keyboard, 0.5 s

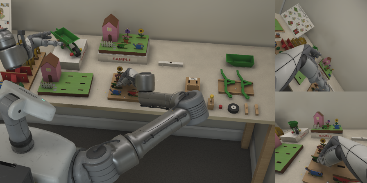R -98 1313 1431, -62 77 15, 17 -5 98, 0, tips 18 45 134, 17 60 135, 7 47 79, -11 43 70. L -341 983 1343, 83 21 51, 55 -30 -78, 104, tips 9 10 133, 25 -112 135, 6 -113 135, -11 -113 131. Base. Camera 1358, -1 69 72, 100 1 0

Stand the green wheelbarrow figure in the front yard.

R> a4 r18 thumb 2 11 -8 index 3 -10 -8 middle 0 0 -5 ring 0 1 -4
